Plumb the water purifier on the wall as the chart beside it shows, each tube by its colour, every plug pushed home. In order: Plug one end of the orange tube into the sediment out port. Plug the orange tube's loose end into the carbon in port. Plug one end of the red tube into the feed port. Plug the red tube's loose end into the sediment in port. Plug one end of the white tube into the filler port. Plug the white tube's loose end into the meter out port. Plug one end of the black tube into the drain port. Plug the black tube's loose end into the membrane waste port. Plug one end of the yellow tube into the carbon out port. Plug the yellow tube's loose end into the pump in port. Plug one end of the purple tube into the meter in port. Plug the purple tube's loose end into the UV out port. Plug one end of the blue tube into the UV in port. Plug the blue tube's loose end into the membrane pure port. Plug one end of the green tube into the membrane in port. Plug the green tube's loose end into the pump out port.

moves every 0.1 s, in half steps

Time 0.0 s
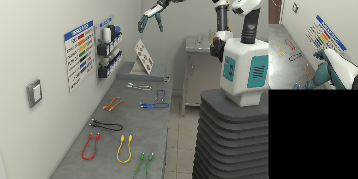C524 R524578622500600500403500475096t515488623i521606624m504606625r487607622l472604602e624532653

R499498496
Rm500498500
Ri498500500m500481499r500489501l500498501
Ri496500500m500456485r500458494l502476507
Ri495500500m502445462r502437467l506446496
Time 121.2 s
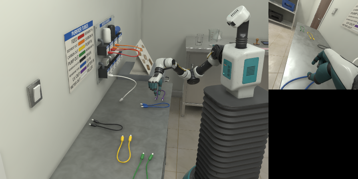C524 R540690656507595470447478418016t515525624i515569625m507544574r490540566l479539559e610686726

R500496498 B479489563
B482492553
B486494540
B492496523
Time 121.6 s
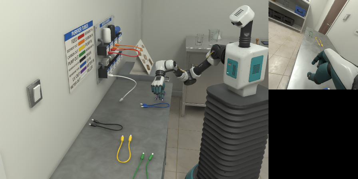C524 R545690643511595471460478411016t515525624i515569625m507544574r490540566l479539559e603686722

R501498496
hold
hold
hold
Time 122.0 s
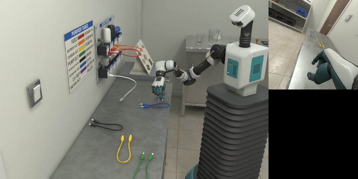C524 R545690641512595472462478410016t515525624i515569625m507544574r490540566l479539559e602686722

hold
R494500507502508492500
R482504514506518485500
R470508519508528477500
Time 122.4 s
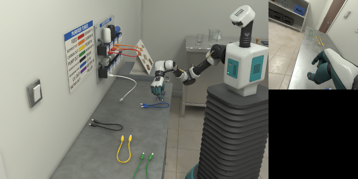C524 R543691643515595472455482412016t515525624i515569625m507544574r490540566l479539559e602686722

R465510524509534471500
R462512529513540466500
R461512531513542464500
R463510532511546464500
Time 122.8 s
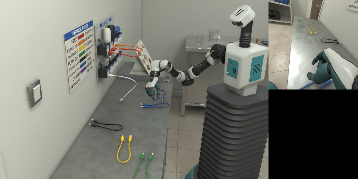C524 R536694649530592474431502427016t515525624i515569625m507544574r490540566l479539559e598686718

R465510532511546466500
R467510531513546466500
R467508531513548466500
R472508530510548468500
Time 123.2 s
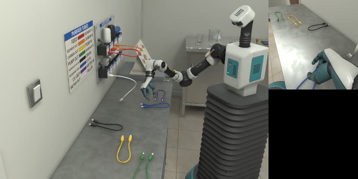C524 R529696655543585469415526455016t515525624i515569625m507544574r490540566l479539559e594685714

R474508530510548468500
R476508529512546470500
R480510524511542472500
R483518510510538476500
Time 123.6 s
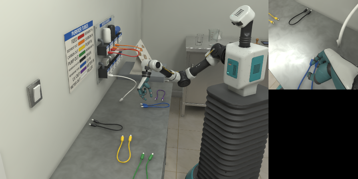C524 R523698661549577460413548487016t515525624i515569625m507544574r490540566l479539559e590684710

R486524497507532481500
R493530480504518491500
R499528471503506497500
R504518476
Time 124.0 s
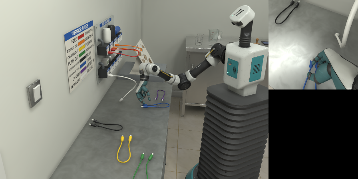C524 R521704658550574455417556502016t515525624i515569625m507544574r490540566l479539559e589686701

hold
hold
hold
hold
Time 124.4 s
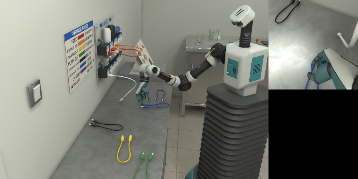C524 R521705657550574455417556502016t515525624i515569625m507544574r490540566l479539559e590687700

R497496528502496509500
R493494560504492516500
R489488592506486524500
R484480605508480533500
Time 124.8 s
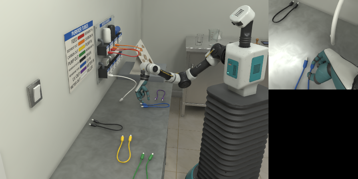C524 R519705668544580460412548498016t515525624i515569625m507544574r490540566l479539559e592684712

R470474595511476544500
R456472569514472551500
R444474542517472554500
R439476522517474554500
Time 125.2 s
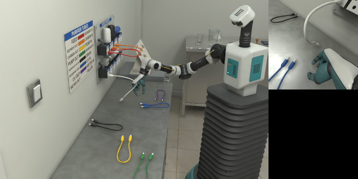C524 R509701684521594474403517483016t515525624i515569625m507544574r490540566l479539559e595676728

R436480509521476555500
R435480504523478555500
R436478500526480554500
R438478499528482552500
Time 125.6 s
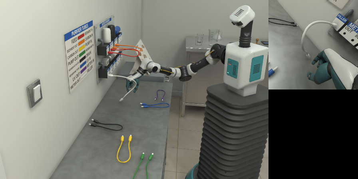C524 R494697686486598490407483467016t515525624i515569625m507544574r490540566l479539559e595679724

R441484495528484546500
R448496493524488535500
R453512488515494522500
R462524486506498510500
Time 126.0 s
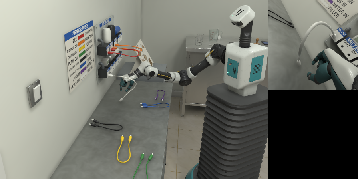C524 R481696686462592503417467455016t515525624i515569625m507544574r490540566l479539559e593684714

R478520488
hold
hold
hold
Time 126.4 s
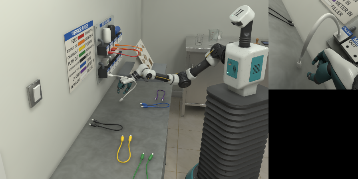C524 R478699684461592503418466454016t515525624i515569625m507544574r490540566l479539559e592685710

hold
R502510486
R503526472
R505532462
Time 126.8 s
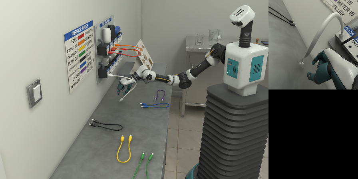C524 R478702682461592503418466454016t515525624i515569625m507544574r490540566l479539559e592687707

R507528465
R507522471
R505518479
R503508486
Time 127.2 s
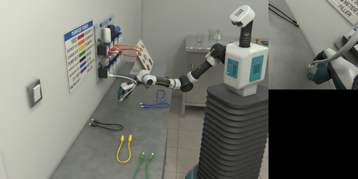C524 R479708676461592503418466454016t515525624i515569625m507544574r490540566l479539559e594690701

R503500495
hold
hold
hold
Rt500508499i501493499m500500499r500500499
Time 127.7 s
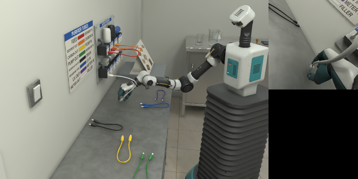C524 R479709675461592503418466454016t515525624i515569625m507544574r490540566l479539559e594690701

Rt500505500i500496500m499500500r500501500
Ri500497500m500500501
Rt501509498i501492498m500500499r500500499
Rt502522492i503479492m500500497r500500497l500500498
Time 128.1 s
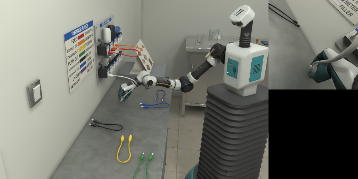C524 R479709675461592503418466454006t516532624i516563625m506543574r490540566l479539559e594690701

Rt500503499i500498499m499500500r500499500l501500500
Rt500506498i501494498m500500498r500500498l500501498
Rt500510497i501491497m500500497r500500497l501500497
Rt501514495i502486496
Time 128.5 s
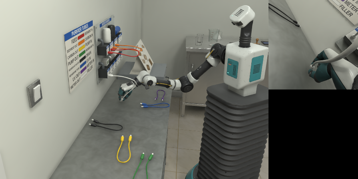C524 R479709675461592503418466454003t515534623i516561624m506544571r490540563l479539557e594690701

Rt503525489i505476490m500500497r500500497l501501498
Rt504533484i506468484m500500497r500500497l500501498
Rt505534483i507468483m500500497l500500498
Ri507467482m500500497r500501497l500500498
